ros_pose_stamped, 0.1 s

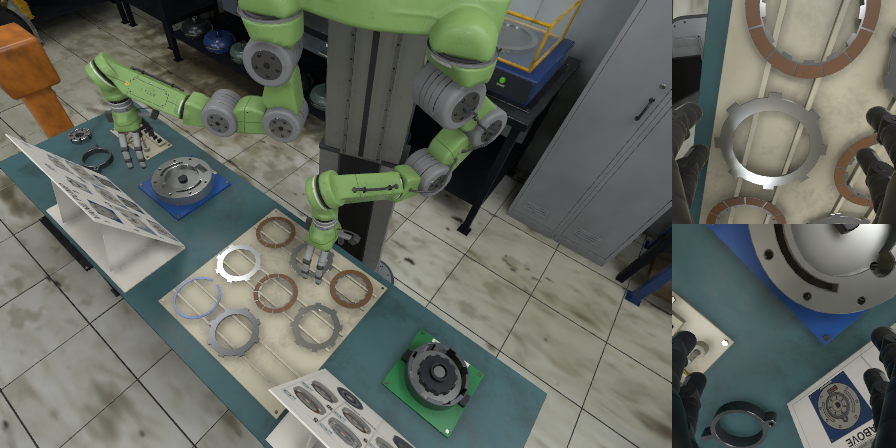R 154 -644 110, 0 0 -100, 89 45 0, 126, tips 18 -74 147, 18 74 147, -18 74 147, -18 -74 147. L 297 13 66, 1 2 -100, 100 -10 1, 123, tips 19 70 147, 18 -69 147, -18 -69 147, -18 69 147. Base. Camera 827 187 917, -60 -17 -78, -33 94 5
right_pose: {position: {x: 0.1536, y: -0.6439, z: 0.1101}, orientation: {x: 0.525, y: 0.851, z: 0.000, w: 0.002}}
right_gripper: {position: 0.1261}
right_thumb: {thumb_x: 0.0185, thumb_y: -0.0739, thumb_z: 0.1467}
right_index: {index_x: 0.0184, index_y: 0.0737, index_z: 0.1467}
right_middle: {middle_x: -0.0184, middle_y: 0.0737, middle_z: 0.1467}
right_ring: {ring_x: -0.0184, ring_y: -0.0737, ring_z: 0.1467}
left_pose: {position: {x: 0.2967, y: 0.0131, z: 0.0659}, orientation: {x: -0.741, y: -0.671, z: -0.009, w: 0.002}}
left_gripper: {position: 0.1230}
left_thumb: {thumb_x: 0.0187, thumb_y: 0.0696, thumb_z: 0.1469}
left_index: {index_x: 0.0184, index_y: -0.0694, index_z: 0.1467}
left_middle: {middle_x: -0.0184, middle_y: -0.0694, middle_z: 0.1469}
left_ring: {ring_x: -0.0184, ring_y: 0.0691, ring_z: 0.1469}
base: {forward: 0.0000, left: 0.0000, turn_left: 0.000}

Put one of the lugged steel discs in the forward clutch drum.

right_pose: {position: {x: 0.1536, y: -0.6441, z: 0.1099}, orientation: {x: 0.525, y: 0.851, z: 0.000, w: 0.002}}
right_index: {index_x: 0.0184, index_y: 0.0736, index_z: 0.1467}
right_middle: {middle_x: -0.0184, middle_y: 0.0736, middle_z: 0.1467}
right_ring: {ring_x: -0.0184, ring_y: -0.0736, ring_z: 0.1467}
left_pose: {position: {x: 0.2841, y: -0.0072, z: 0.0614}, orientation: {x: -0.760, y: -0.650, z: 0.000, w: -0.001}}
left_gripper: {position: 0.1228}
left_thumb: {thumb_x: 0.0186, thumb_y: 0.0696, thumb_z: 0.1469}
left_index: {index_x: 0.0184, index_y: -0.0693, index_z: 0.1468}
left_middle: {middle_x: -0.0184, middle_y: -0.0693, middle_z: 0.1470}
left_ring: {ring_x: -0.0184, ring_y: 0.0690, ring_z: 0.1470}
base: {forward: -0.0001, left: 0.0001, turn_left: 0.000}
